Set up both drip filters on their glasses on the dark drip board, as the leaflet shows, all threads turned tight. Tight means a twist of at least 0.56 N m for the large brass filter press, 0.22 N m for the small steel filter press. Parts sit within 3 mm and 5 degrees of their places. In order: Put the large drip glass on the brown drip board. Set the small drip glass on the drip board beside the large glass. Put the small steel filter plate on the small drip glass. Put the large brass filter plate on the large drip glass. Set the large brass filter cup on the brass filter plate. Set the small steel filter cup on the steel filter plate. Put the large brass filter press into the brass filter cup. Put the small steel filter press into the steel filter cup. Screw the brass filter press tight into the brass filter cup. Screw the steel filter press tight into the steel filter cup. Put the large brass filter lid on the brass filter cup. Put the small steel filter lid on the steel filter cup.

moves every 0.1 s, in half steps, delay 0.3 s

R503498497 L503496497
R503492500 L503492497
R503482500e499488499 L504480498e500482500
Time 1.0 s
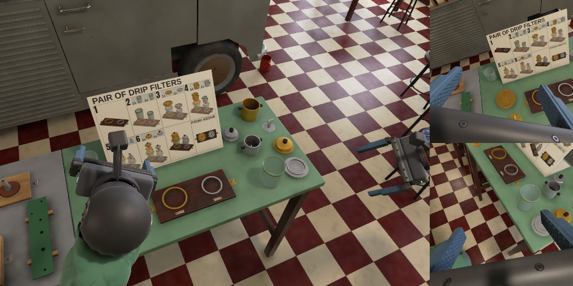C551 R605666361427567512494477597110e733713383 L456624337473551582591540505110e436690218

R503466497e499474499 L504464498e500466500
R503454497e497462500 L504452498e499454499
R503444497e493454505 L503444497e497444497
R504446498e495454503 L503446497e499446499
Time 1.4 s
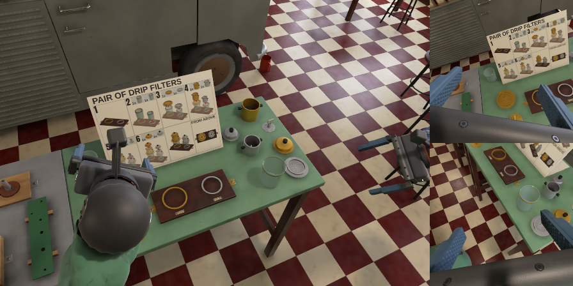C551 R605663362427567512494477597110e733711383 L456621337473551582591540505110e436689218

R504452498e497460500 L504450498e500452500
R501454499e497460500 L504452498e500454500
R501456499e497460500 L503454497e500456500
R503458497e499464499 L503458497e500460500
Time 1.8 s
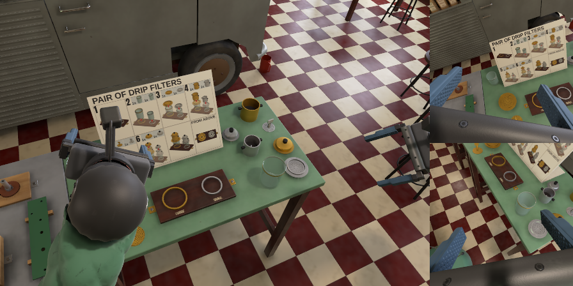C551 R605652361427567512494477597110e733701384 L456610337473551582591540505110e436678218

R504458498e499466499 L504458498e500458500
R504458498e499464499 L504456498e501458499
R503470497e501474493 L504468498e501470499
R503482497e502486494 L503482497
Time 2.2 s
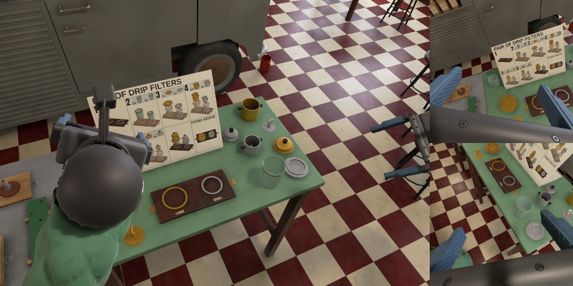C551 R605643361427567512494477597110e733692384 L456601337473551582591540505110e436669218

hold
R503498500
hold
hold
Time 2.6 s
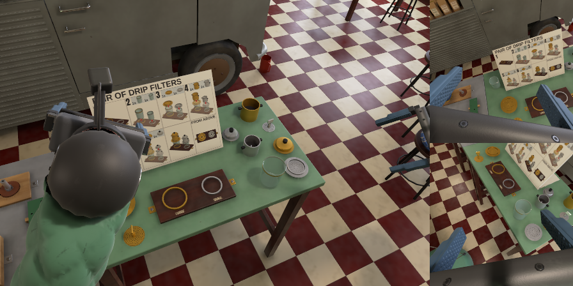C551 R605638361427567512494477597110e733685383 L456596337473551582591540505110e437663218

hold
B500504500
B499512500
B498522500
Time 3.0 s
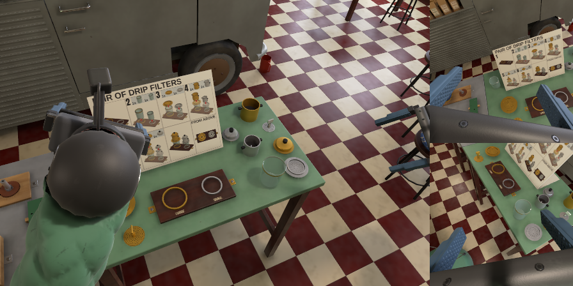C551 R605638361427567512494477597110e733685383 L456596337473551582591540505110e436663218

B498532501
B498540501
B497544500
B497547500
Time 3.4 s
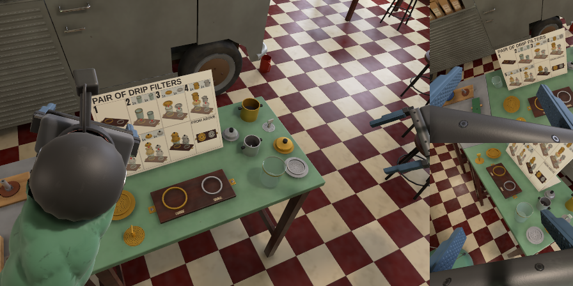C551 R599638360427567512494477597110e728685382 L451596335473551582591541505110e432663216

B497547501
B497545501
B498541501
B498535501
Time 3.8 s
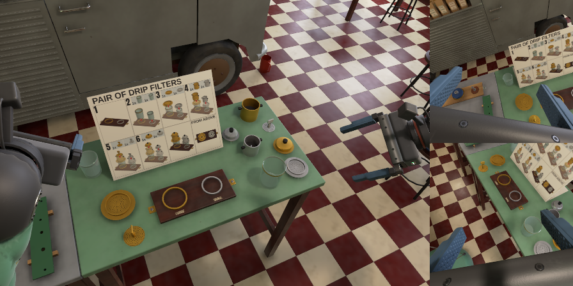C551 R579638354427567512494477597110e710685376 L430596329473551582591540505110e414663211

B498527501
B499516501
hold
hold
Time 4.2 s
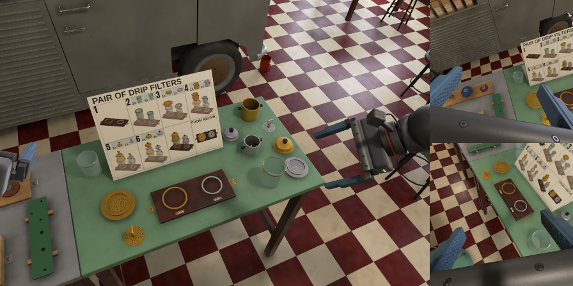C551 R563638349427567511494477597110e694685371 L415596324473551582591540506110e397662205

hold
hold
hold
L496500496
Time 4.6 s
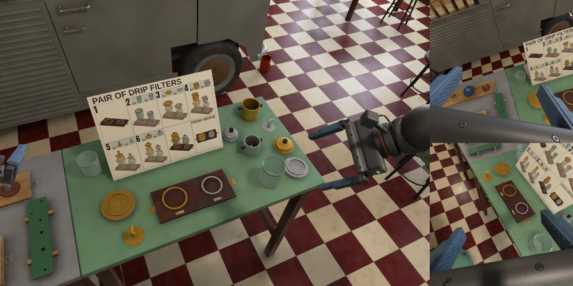C551 R562638349427567511494477597110e690685370 L413596323472551582591541506110e393661204

hold
hold
R506508505499504501500 L504510504500500500500
R505522515499508501500 L498530511499502499500
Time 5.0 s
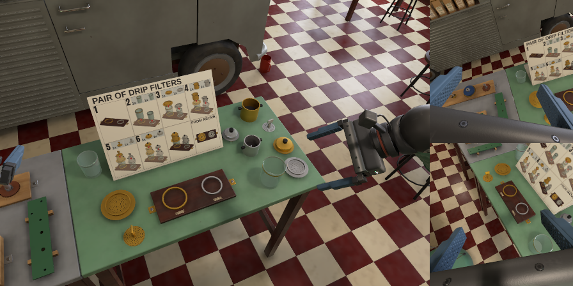C551 R560638348427567511494477597110e689685371 L412596323473551582591540506110e393663204

R503544530496512502500 L490558520498504496500
R502562542495518503500 L486578528498504493500
R504576549493524505500 L485596535498504493500
R506578554493526505497 L485596535497506495500
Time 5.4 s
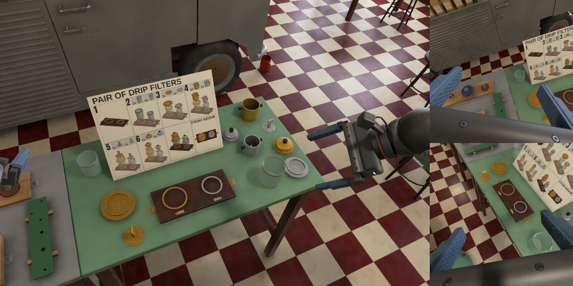C551 R561641351427567514498478597110e691687369 L412601325474552582592540505110e394665204

R509584556493526505500 L486602536497506495500e525560487
R507580555493524505495 L486596536498506493500
R507582555493526505500 L487598539498506493500
R507584558493526505500 L484598542498506493500
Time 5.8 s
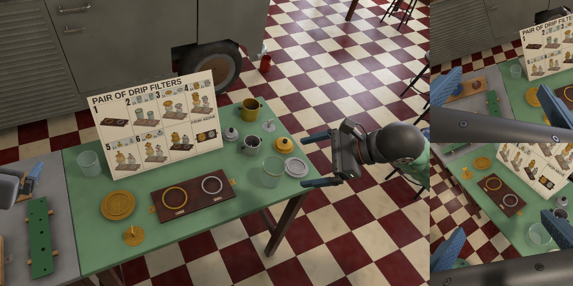C551 R561659362428566522515484597110e698699359 L407622333480555581594535500110e399681204

R506582556493526505500 L487596545495506493500
R506582556493526505500 L490592547495506493500
R506584556493526505500 L490594553497506492500
R507582555493526505497 L492592554498508490500
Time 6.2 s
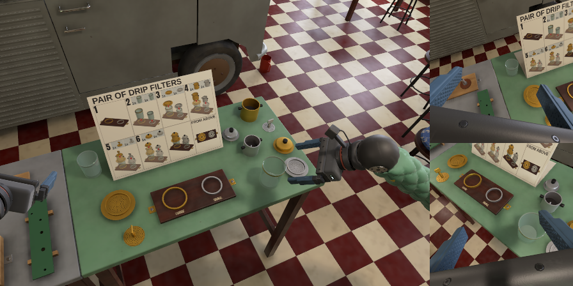C551 R562677375431565532533490594105e704709348 L404644342486557581595530495110e404693201

R507576552493526505500 L495588557497508492500
R507570546493522505500 L496586561497508492494
R506550535496516504500 L498582565497508489500
R505528521499510501500 L498580568497508489489
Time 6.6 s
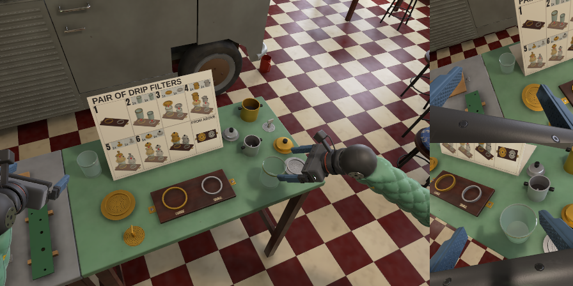C551 R563695387436565541551496586104e706719338 L401665354495560580597523489110e407698202

R503512508500506500500 L501578571495508490500
L503574572497508489495e507524570
L504572576497510489500e513534581
L504570579497510489496e518536588
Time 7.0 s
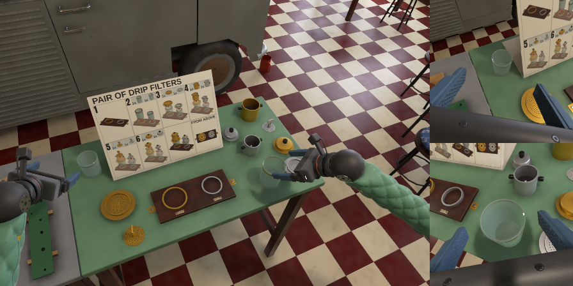C551 R564706394439565545560500580102e705725333 L400684369504562578597515483099e406699209

L506562578497510489500e521534591
L507556573497510489500e523532591
L507538555498506493500
L506520535498504496500
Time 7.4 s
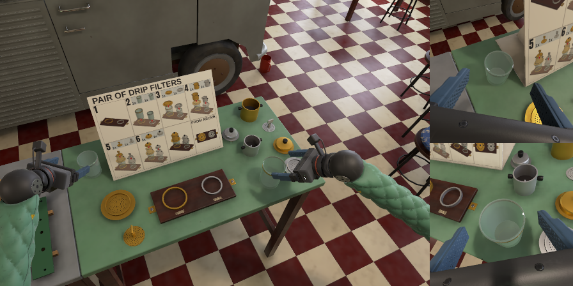C551 R564706394440565546560500580102e704725332 L401701386515564575597506475090e409705224

L504504514
hold
hold
hold
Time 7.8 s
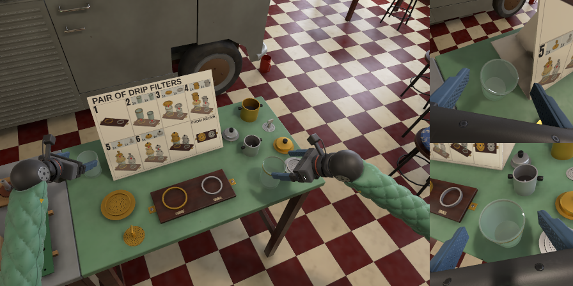C551 R564706394439565546560500580102e704725332 L402710397522565573596500470090e412710237

hold
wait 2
R503496497 L501492496
hold
hold
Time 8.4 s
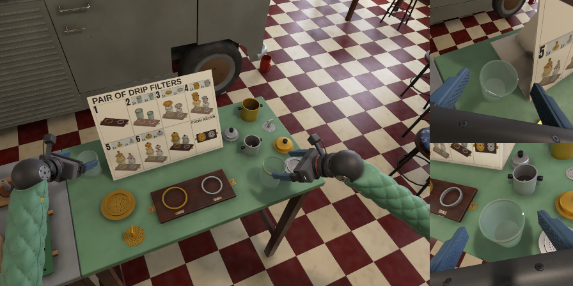C551 R564706394439565546560500580102e704725332 L402710398522565573596500471090e412710238

R503496500
hold
R500500500
R499508501
R493520505
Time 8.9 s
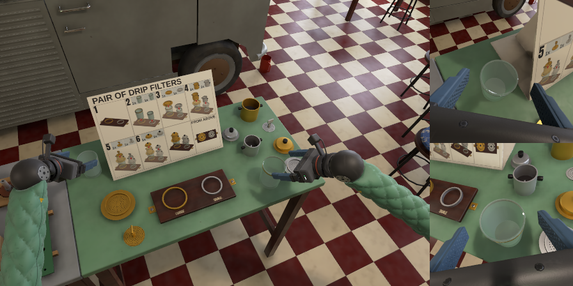C551 R564705394439565546560500580102e704725332 L402709397522565573596500471090e412710238

R486534509
R482544511
R481548512
R484542512499500501500
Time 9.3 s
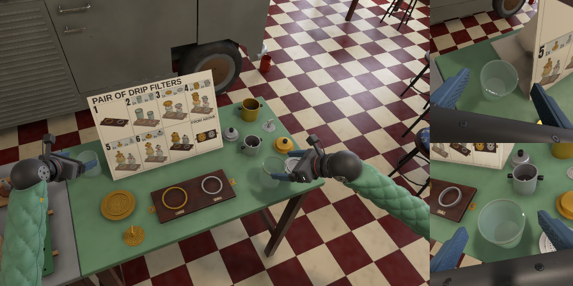C551 R563708395439565546560500580102e704726332 L402709397522565573596500471090e412710238

R489530509
R493516505
R499508501
R501500499
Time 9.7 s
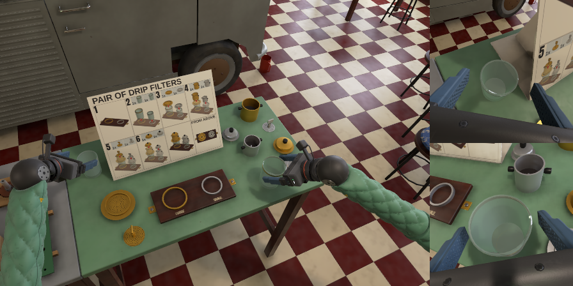C551 R559718398439565545560500580102e700730330 L401709397522565573596500471090e412710238

hold
R503496497500500500468
hold
hold
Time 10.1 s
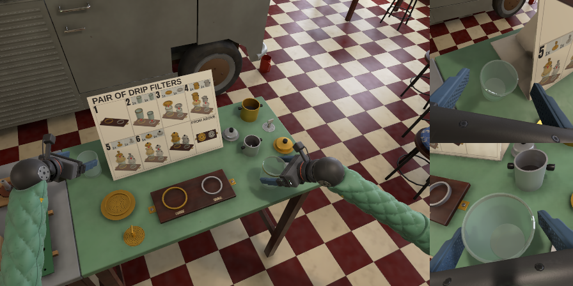C551 R557721399439565545560501580102e700731329 L402709397522565573596500471090e412710238

hold
hold
hold
hold
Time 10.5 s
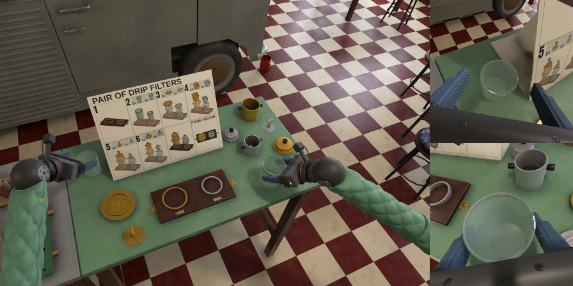C551 R558721399439565545560501580077e700731329 L402709397522565573596500471090e412710238

hold
R503484500
R499468499
R478450491501496501500
R454444486501494501500
R427460477500492500500
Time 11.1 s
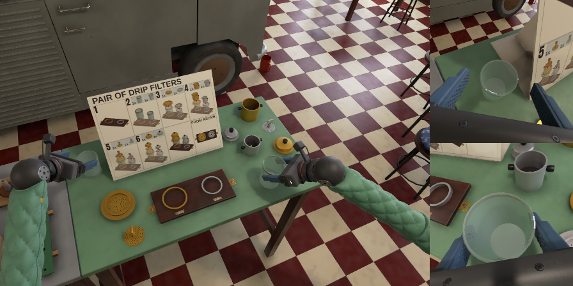C551 R558719399439565545560501580077e699731329 L402709397522565573596500471090e412710238

R408482471500488500500
R401492470500486500500
R402494471501488501500
R399492469501488501500
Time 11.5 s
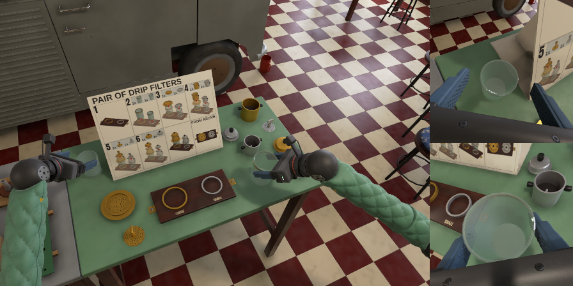C551 R545710395437565542556500583077e690730337 L401709397522565573596500471090e412710238

R400492467500488500500
R402492469500488500500
R401494470501488501500
R401494470501486501500
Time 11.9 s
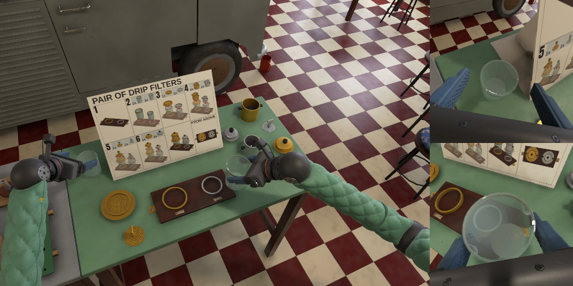C551 R523710389433565536548500588077e670733342 L402709397522565573596500471090e412710238

R399494469500486500500
R401492470500488500500
R403494470500488500500
R411496471501488501500
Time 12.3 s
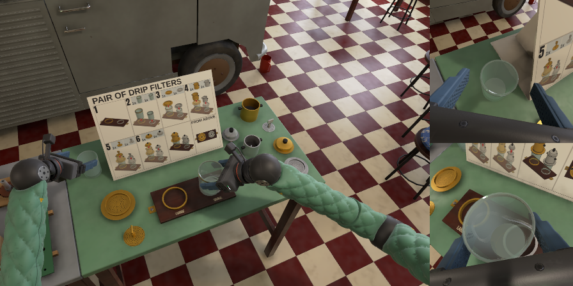C551 R501710383430565530539500592077e651733347 L401709397522565573596500471090e412710238

R419502473500490503500
R449512482499494501500
R481520491500498500500
R499512499
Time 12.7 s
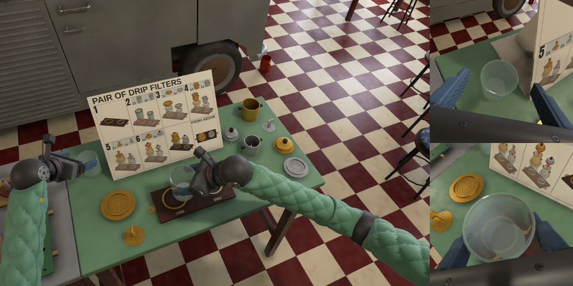C551 R479710377428565524531499595077e633730349 L401709397522565573596500471090e412709238

hold
R504496498
hold
hold
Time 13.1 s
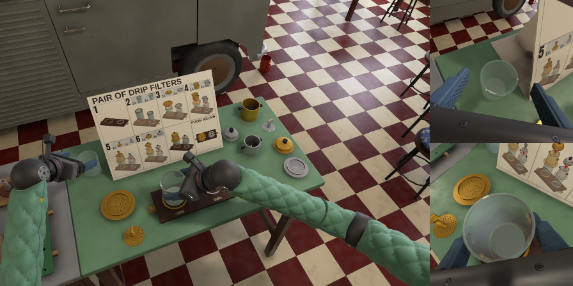C551 R474713376427565522529500596077e628731348 L402709397522565573596500471090e412709238

hold
hold
R504494498
hold
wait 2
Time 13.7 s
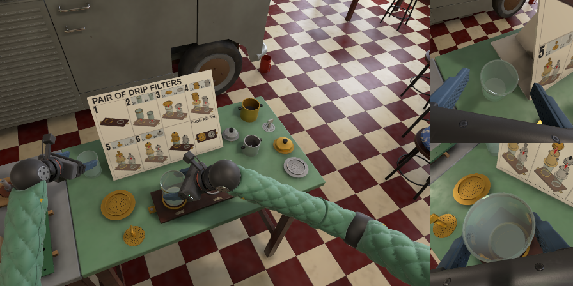C551 R474713376427565522529500596077e628731348 L401709397522565573596500471090e412710238

R501500499 L504504501
R501506499499498501500 L505514507
R501508499 L506530514
R503508500 L507542519
R503508497 L508548524
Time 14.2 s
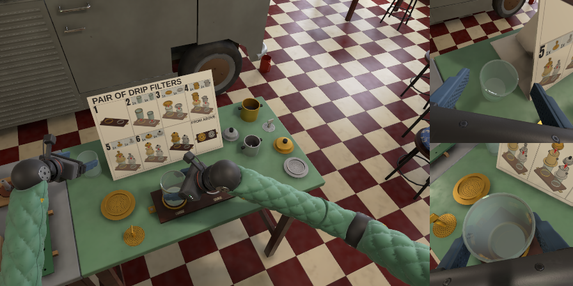C551 R474714376427565522529500596077e628731348 L402710398522565573596500471090e412710238

R503506497 L508544521
R503504497 L508534515
R501502499 L505522510500498500500
L503508503e514514518
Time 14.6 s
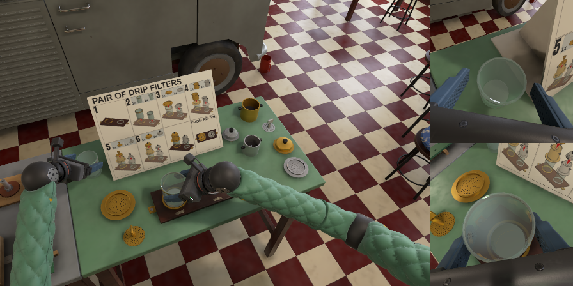C551 R474717376427565521529501596077e629732347 L403720402522565573596500470090e415713241

hold
hold
R503498497500500500524 L501496499500500500466
hold
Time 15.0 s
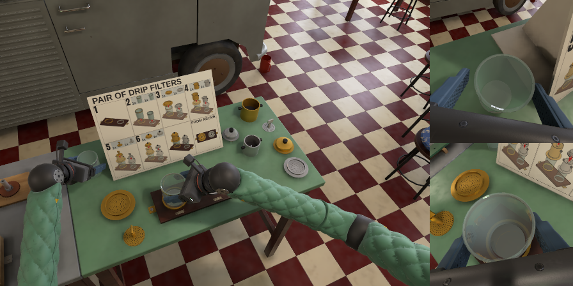C551 R474718376427565521528501596077e629732347 L403725404522565573596500471090e417716243

hold
R503496500
hold
hold
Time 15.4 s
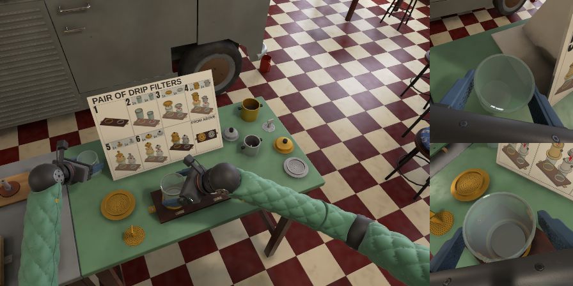C551 R474718376427565521528501596101e629732347 L403725404522565573596500471065e417716243

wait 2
R508482497 L501480499
R517464493 L505462497
R531438490 L516438488
R548422489500502500500 L530422479
R571436502500506500500 L549420463501498501500e491490484
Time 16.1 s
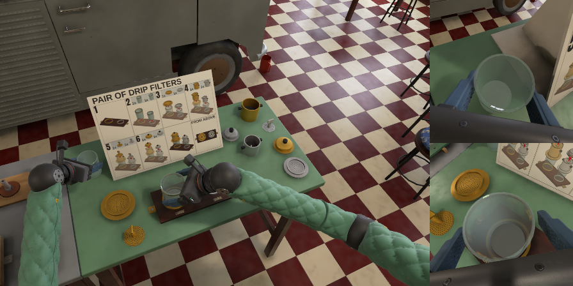C551 R475717376427565521528501596101e629732347 L403724404522565573596500471064e417716243

R594466517500510500497 L565428451500496500500
R606496528500512500500e579512490 L575438446500496500500
R607512534500514500500 L575440449
R607520537500516500500 L578444452501498499500
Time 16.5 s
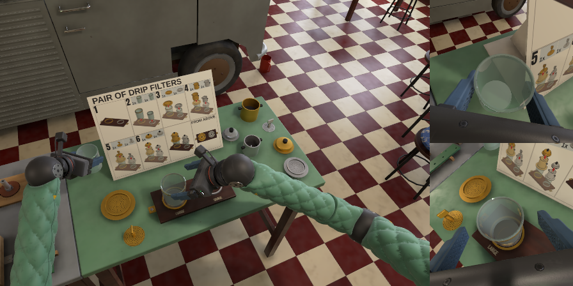C551 R484704375428565523531500595101e634729351 L409710400521565573596500472064e414712240

R608522535500516500497 L585446456501496499500
R607522534501516499500 L590452462500496500500e506508503
R610520536500516497500 L596458471500496500500
R610518536499516499500 L601466480500496500500
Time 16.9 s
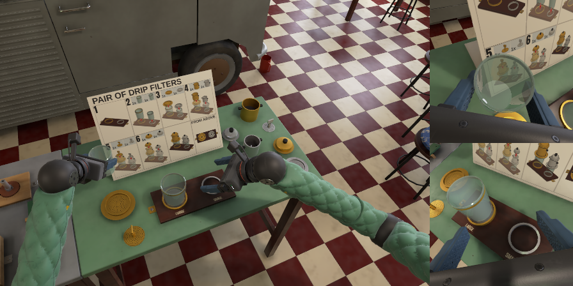C551 R508705382430565530540501592098e654732347 L425697389519564574597500475064e412710232

R610520536500516500497 L606472487500496500500
R607520534500516500500 L606480496499496499500
R610520536500516500500 L608486503500496500500
R610520536500516500500 L607492510500496500500
